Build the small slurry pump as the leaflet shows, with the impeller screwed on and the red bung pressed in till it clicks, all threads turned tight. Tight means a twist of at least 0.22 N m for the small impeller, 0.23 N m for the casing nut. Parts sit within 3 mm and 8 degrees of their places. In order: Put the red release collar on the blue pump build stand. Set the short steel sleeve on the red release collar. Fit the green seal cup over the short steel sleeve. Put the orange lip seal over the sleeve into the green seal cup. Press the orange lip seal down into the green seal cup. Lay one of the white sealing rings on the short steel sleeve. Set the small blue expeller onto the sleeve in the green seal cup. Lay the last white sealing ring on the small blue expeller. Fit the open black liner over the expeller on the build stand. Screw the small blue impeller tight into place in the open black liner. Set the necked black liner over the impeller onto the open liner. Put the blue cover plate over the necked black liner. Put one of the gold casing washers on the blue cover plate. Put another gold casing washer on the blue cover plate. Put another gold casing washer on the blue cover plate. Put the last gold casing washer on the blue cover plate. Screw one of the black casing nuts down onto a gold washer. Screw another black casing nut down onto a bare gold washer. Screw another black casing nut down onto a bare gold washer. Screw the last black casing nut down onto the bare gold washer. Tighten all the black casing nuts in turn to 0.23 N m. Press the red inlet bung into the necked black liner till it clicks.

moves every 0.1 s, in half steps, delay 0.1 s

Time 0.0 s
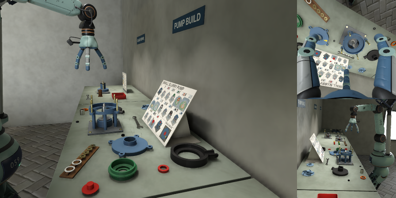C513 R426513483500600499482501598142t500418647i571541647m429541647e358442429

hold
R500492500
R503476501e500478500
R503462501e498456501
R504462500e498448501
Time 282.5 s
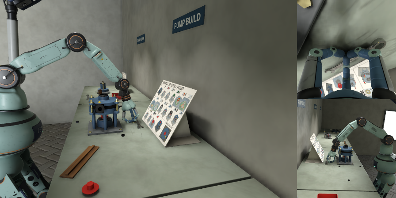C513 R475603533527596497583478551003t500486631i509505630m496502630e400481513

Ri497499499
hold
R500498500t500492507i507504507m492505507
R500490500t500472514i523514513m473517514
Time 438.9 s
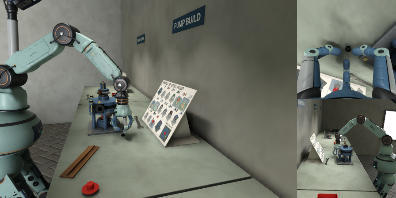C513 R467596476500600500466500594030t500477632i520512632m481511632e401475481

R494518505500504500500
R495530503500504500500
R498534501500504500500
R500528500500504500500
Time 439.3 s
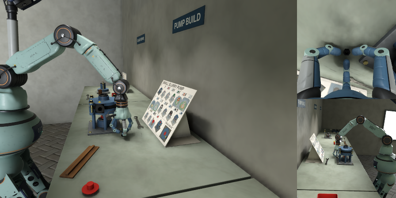C513 R466602477500600500469500595030t500477632i520512632m481511632e403478482

R500518500
hold
Rt500501501i500500501
hold
Rm499500501
Rt500504501i496498501m503498501
Rm504498501
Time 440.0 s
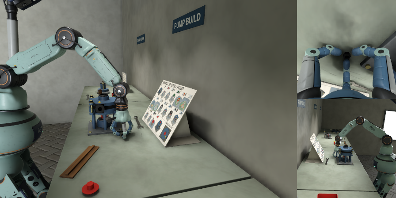C513 R466603477500600500470500595028t500478632i520511632m481511632e404479482

R501502502t500504500
Rt500504500i496498500m504498500
Ri496498500m504498500
Rt500503500i496498500m504498500
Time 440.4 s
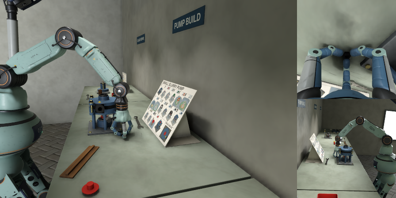C513 R466603477500600500470500595018t500483632i515509632m485509632e404479482

Rt500503500i496498500m504498500
Rt500499500i500499500m501500500
Rt500501499i497498498m503498498
Rt500503497i495497496m505497496
Rt500505497i493496495m507496495
Ri494497496
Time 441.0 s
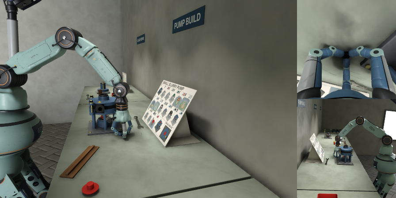C513 R466603477500600500470500595013t500485632i513507632m488507632e404479482

hold
R500500500t500503498m506497497
R500494500
R500486500
R500478500
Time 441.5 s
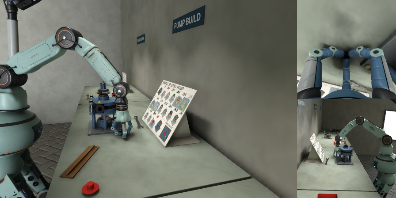C513 R466603477500600500470500595013t500485631i512507631m488507632e403478482

R498468501500496500500
R498448501500482500500
R498428501500466500500
R496410502499454503500
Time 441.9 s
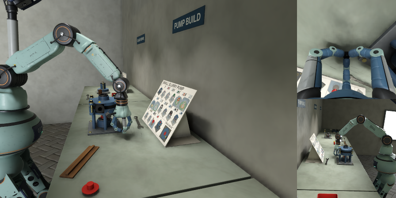C513 R466595477501600500464500593013t500485631i512507631m488507632e401474482

R496396506498446501500
R494392511500442500500
R490392516500442500500
R488396526500442500500
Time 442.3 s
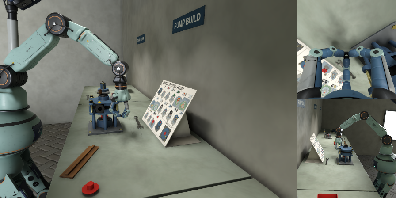C513 R465571479501600500427501569013t500485631i512507631m488507632e389459484

R482402537501442502500
R472424553501446502500
R464448565500450500500
R467470562500462500500
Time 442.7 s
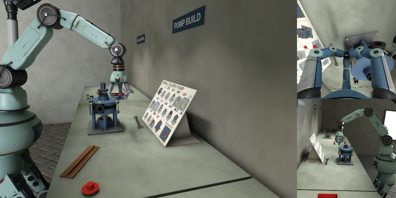C513 R460552489500600500406500533013t500485631i512507631m488507632e379450488

R476490549501476502500
R488508526501488502500
R497516508
hold
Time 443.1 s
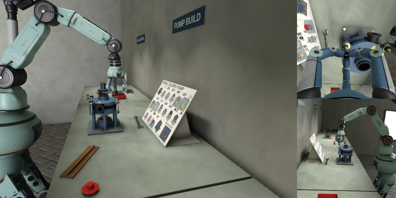C513 R455550497500600500401500517013t500485631i512507631m488507632e377449491

hold
hold
hold
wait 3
R499504498500498500500t500505497i492496495m509495493
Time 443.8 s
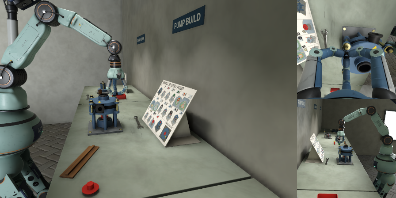C513 R456551497500600500402500517013t500485631i512507631m488507632e378449491

R500506496500492500500t500506497i491495495
R500510496500492500500
R501512497
R500512500i491495494
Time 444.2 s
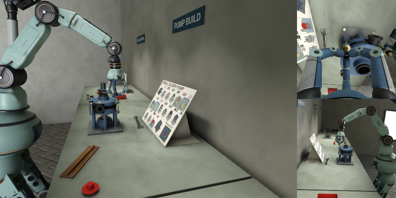C513 R456553496500600500401500513012t500485631i512507632m488507631e378450490

R501510502
R500510500
R500512500
R500510500
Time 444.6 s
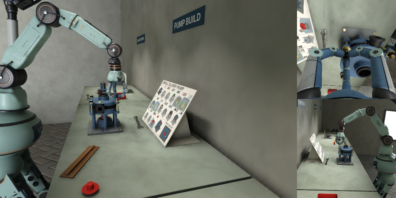C513 R456555497500600500401500513012t500485631i512507632m488507631e379450490

hold
R500502500
R500504500
hold
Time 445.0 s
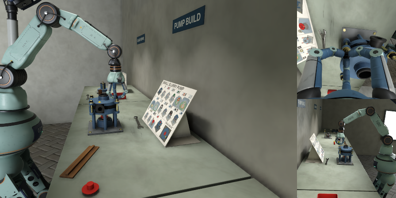C513 R456557497500600500401500513012t500485631i512507632m488507631e380451490

R500502500
R500502500
R500504500
hold
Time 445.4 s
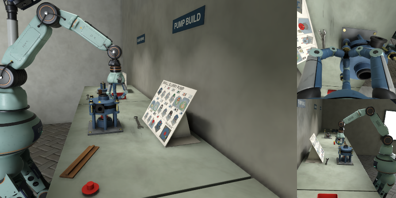C513 R456557497500600500401500513012t500485631i512507632m488507631e380451490

R500502500
R500504500
R500506500
R500506500
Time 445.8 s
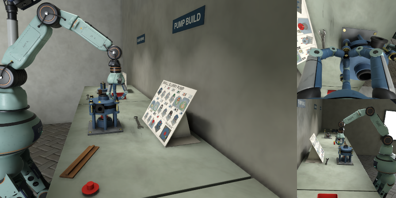C513 R456558497500600500401500513012t500485631i512507631m488507631e380451491

R500506500
R500506500
hold
hold
R500504500500546500500
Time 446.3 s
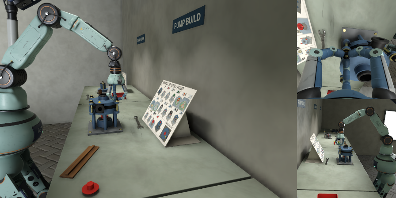C513 R456559497500600500401500513012t500485631i512507631m488506631e381451491

R500504500500592500500i492496495m508495495
R500504500500610500500
R499502498501612502500
R499502498501612502500
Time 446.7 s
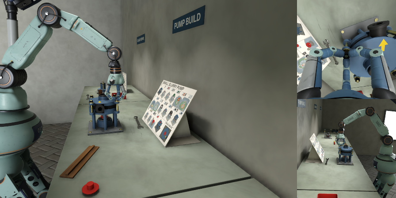C513 R456559497500600500429500570012t500485631i512507631m488506631e380451491

R499502498501612502500
R499502498500610500500
R499502498500610500500
R500502500501610502500t500504497i493496495m507496495
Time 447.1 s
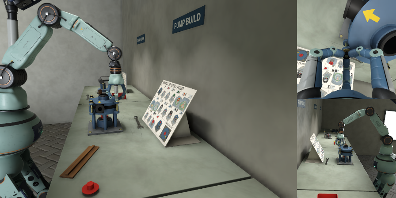C513 R456559497500600500505500600012t500486631i512507631m488507631e380451491

R499502498501610502500
R499502498500612500500
R500502500500610500500
R500502500503612501500
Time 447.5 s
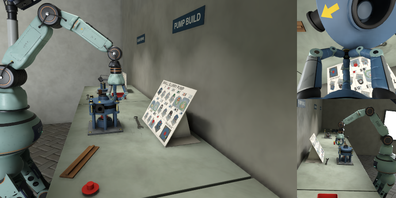C513 R456559497500600499577500563012t500486631i512507631m488507631e381452491

R499502498503610501500
R499500498500610500500
R498500501500608500500
R498500501500610500500
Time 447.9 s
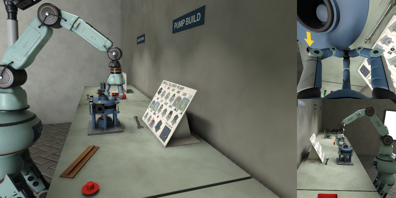C513 R456559497500600500599500485012t500486631i512507631m488507631e381451491

R500500500500610500500
R500500500500610500500
R500500500502610499500
R500500500502612499500
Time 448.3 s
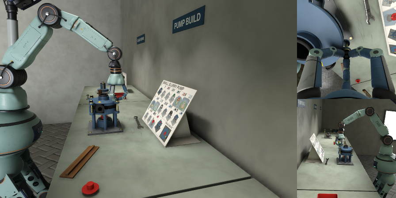C513 R456559497500600500564500423012t500486631i512507631m488507631e381452491

R500500500501610502500
R500500500501612502500
R500500500500610500500
R500500500500610500500
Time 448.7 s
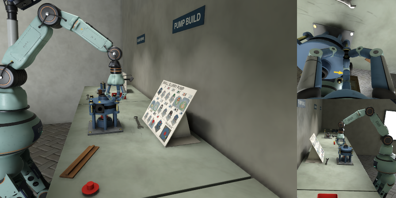C513 R456559497500600500475500403012t500486631i512507631m488507631e381451491

R500500500500610500500
R500500500500610500500
R500500500500602500500
R500500500500562500500
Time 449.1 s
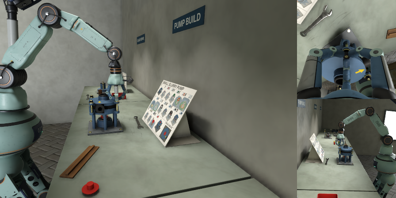C513 R456559497500600500412500452012t500486631i512507631m488507631e381451491

R500500500500522500500
hold
hold
Rt500503499i494497496m505496497
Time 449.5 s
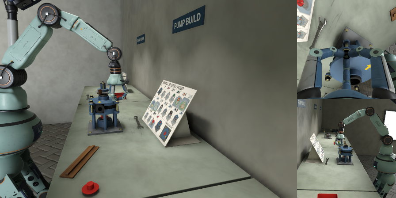C513 R456559497500600500405500470012t500486631i512507631m488507631e381451491

R500500500500496500500t500501500i498499499m502499499
R500500500500492500500t500499500i501500500m499501500
R500500500500482500500t500497500i503502500m497502500
R500500500500444500500
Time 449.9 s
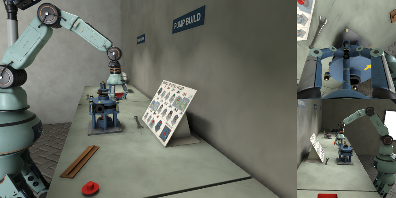C513 R456559497500600500407500463015t500484631i514508631m486507631e380451491

R500500500500406500500
R500500500500390500500
R500500500500386500500
R500500500500386500500
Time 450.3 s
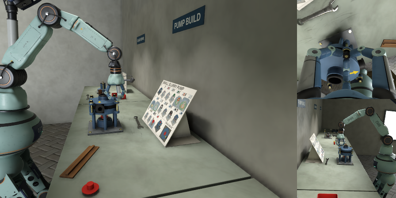C513 R456559497500600500460500408019t500482631i515509631m485508631e381451491

R500500500499388498500t500499501i501500501m499501501
R500498500499388498500i501501501
R500498500500386500500
R500500500500386500500t500499501i501501501m499501501
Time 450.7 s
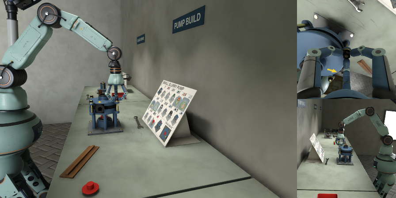C513 R456559497500600500543500410021t500481632i516509632m484509632e380451491

R500500500500386500500
R500500500500388500500
R500500500499386498500
R500498500499386498500
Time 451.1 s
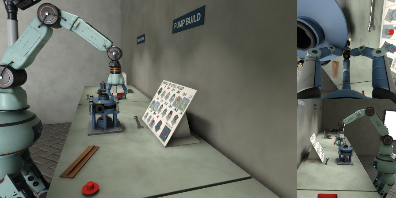C513 R456559497500600500593500464022t500481633i517510633m484510633e381451491

R500498500500386500500
R500500500500386500500
R500500500499388498500
R500500500499386498500
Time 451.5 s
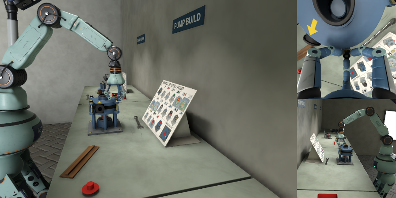C513 R456558497500600500583500557022t500481633i517510633m484510633e380451491

R500500500498386501500
R500500500498386501500
R500498500499388498500
R500498500499386498500
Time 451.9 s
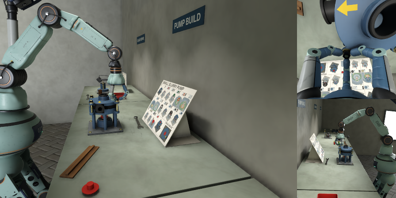C513 R456558497500600500512500599022t500481633i517510633m484510633e380451491

R500500500500386500500
R500500500500386500500
R500500500499394498500
R500500500499434498500
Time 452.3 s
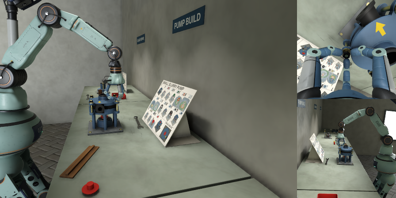C513 R456558497500600500433500575022t500481633i517510633m484510633e380451491

R500500500500478500500
hold
R500500500500500500500
Rt500505500i496497500m504497500
R500500500500502500500
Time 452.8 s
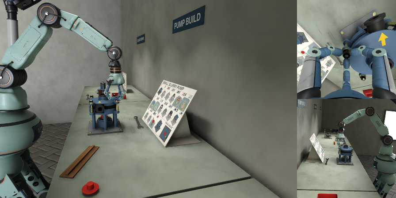C513 R456558497500600500426500567022t500481633i517510633m484510633e380451491

R500500500500504500500t500505500i496497500m504497500
R500500500500508500500t500499500i495498500m505497500
R500500500500520500500t500501498i497499498m503498498
R500500500500556500500t500504496i494497495m507496495
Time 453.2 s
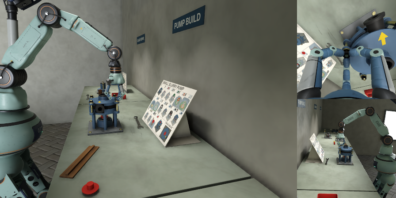C513 R456558497500600500430500571014t500484633i513507633m487507634e380451491

R500500500500592500500t500508495i490495492m510494492
R500500500501610502500m510494492
R500500500501614502500
R500500500501616502500
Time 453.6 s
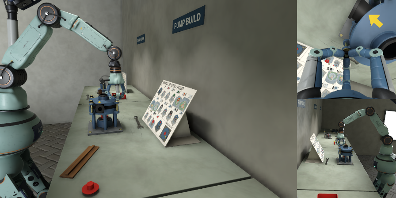C513 R456558497500600500480500598012t500486632i512507632m488507632e380451491

R500500500500614500500
R499500498500614500500
R499500498500614500500
R499500498501616502500
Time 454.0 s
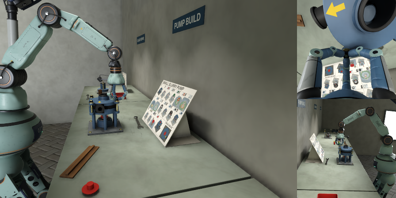C513 R456558497500600500570500572012t500486631i512507632m488507632e380451491

R500500500503614501500
R499500498502614499500
R499500498500614500500
R500500500501614502500
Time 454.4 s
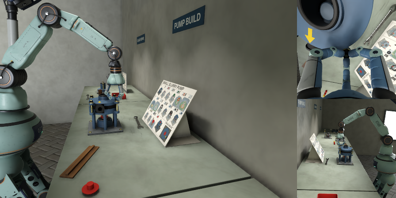C513 R456558497500600500600500494012t500486631i512507632m488507632e380451491

R499500498501614502500
R499500498500612500500
R500500500500612500500
R500500500500614500500
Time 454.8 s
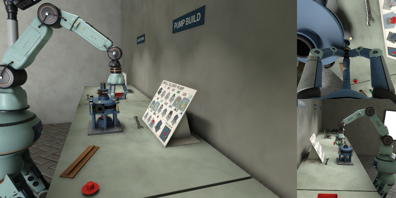C513 R456558497500600500560500420012t500486632i512507632m488507632e381451491

R499500498500614500500t500506497i491494493m510494492
R498500501500614500500
R498500501500612500500
R500500500500612500500
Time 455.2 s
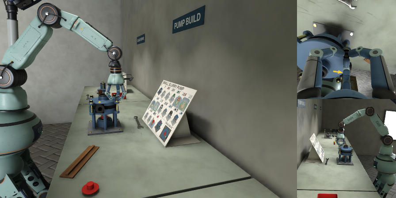C513 R456558497500600500478500402012t500486632i512507632m488507632e380451491

R500500500500614500500
R500500500502614499500
R500500500502606499500
R500500500501564502500
